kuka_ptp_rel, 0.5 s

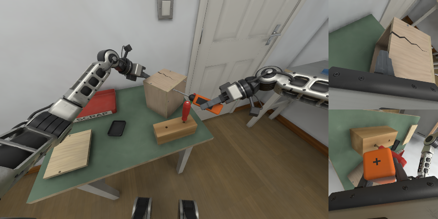R joints 82 60 -91 98 -45 57 158, 444 -143 167, -4 80 -60, -64 44 62, 42. L joints 55 26 -35 77 -117 66 -1, 642 117 180, 54 -55 -64, -55 -80 23, 0. Torso joints 361. Base. Head 3 46. Camera 121 4 475, 70 3 -72, 5 -100 0

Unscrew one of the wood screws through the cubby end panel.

R: PTP_REL {A1 0.31, A2 -1.22, A3 0.31, A4 -0.39, A5 -0.01, A6 -0.61, A7 0.63}
R: GRIP(31.8)
L: PTP_REL {A1 -0.44, A2 -0.73, A3 -0.72, A4 1.93, A5 -0.18, A6 0.17, A7 1.08}
